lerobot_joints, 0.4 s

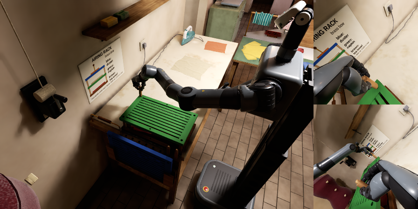R joints -18 45 -47 127 40 11 65, 370 -7 1050, 9 100 0, 100 -9 0, 13, tips 17 31 123, 25 60 125, 6 60 124, -14 43 57. L joints 69 30 -73 60 57 -46 39, 766 69 1044, 0 -2 -100, -97 25 0, 10, tips 17 -33 123, 25 -60 125, 6 -59 124, -14 -43 56. Torso joints 812. Base. Camera 169 935 1885, 35 -64 -69, -88 -48 0
{"right_j1.pos": -18.2, "right_j2.pos": 45.5, "right_j3.pos": -46.7, "right_j4.pos": 127.2, "right_j5.pos": 40.1, "right_j6.pos": 10.7, "right_j7.pos": 65.4, "right_grip.pos": 13, "right_thumb_x.pos": 16.9, "right_thumb_y.pos": 30.5, "right_thumb_z.pos": 123.2, "right_index_x.pos": 24.6, "right_index_y.pos": 59.7, "right_index_z.pos": 125.0, "right_middle_x.pos": 5.6, "right_middle_y.pos": 60.2, "right_middle_z.pos": 124.1, "right_ring_x.pos": -13.6, "right_ring_y.pos": 43.0, "right_ring_z.pos": 56.6, "left_j1.pos": 69.4, "left_j2.pos": 29.8, "left_j3.pos": -72.7, "left_j4.pos": 59.8, "left_j5.pos": 56.7, "left_j6.pos": -46.4, "left_j7.pos": 39.3, "left_grip.pos": 11, "left_thumb_x.pos": 16.7, "left_thumb_y.pos": -32.9, "left_thumb_z.pos": 123.4, "left_index_x.pos": 24.7, "left_index_y.pos": -60.2, "left_index_z.pos": 124.9, "left_middle_x.pos": 5.6, "left_middle_y.pos": -58.8, "left_middle_z.pos": 124.4, "left_ring_x.pos": -13.5, "left_ring_y.pos": -42.6, "left_ring_z.pos": 56.1, "t1.pos": 811.7, "forward.pos": 0.0, "left.pos": 0.0, "turn_left.pos": 0.0}

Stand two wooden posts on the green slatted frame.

{"right_j1.pos": -18.3, "right_j2.pos": 45.4, "right_j3.pos": -46.7, "right_j4.pos": 127.2, "right_j5.pos": 40.1, "right_j6.pos": 10.6, "right_j7.pos": 65.4, "right_grip.pos": 1, "right_thumb_x.pos": 21.3, "right_thumb_y.pos": 58.5, "right_thumb_z.pos": 112.2, "right_index_x.pos": 23.6, "right_index_y.pos": 43.6, "right_index_z.pos": 118.9, "right_middle_x.pos": 5.6, "right_middle_y.pos": 48.8, "right_middle_z.pos": 118.4, "right_ring_x.pos": -13.5, "right_ring_y.pos": 43.0, "right_ring_z.pos": 56.7, "left_j1.pos": 69.6, "left_j2.pos": 29.6, "left_j3.pos": -73.6, "left_j4.pos": 59.2, "left_j5.pos": 57.1, "left_j6.pos": -45.7, "left_j7.pos": 39.5, "left_grip.pos": 0, "left_thumb_x.pos": 21.4, "left_thumb_y.pos": -60.0, "left_thumb_z.pos": 112.3, "left_index_x.pos": 23.7, "left_index_y.pos": -43.4, "left_index_z.pos": 118.1, "left_middle_x.pos": 5.6, "left_middle_y.pos": -47.4, "left_middle_z.pos": 118.9, "left_ring_x.pos": -13.3, "left_ring_y.pos": -41.9, "left_ring_z.pos": 56.8, "t1.pos": 811.2, "forward.pos": 0.0, "left.pos": 0.0, "turn_left.pos": 0.0}
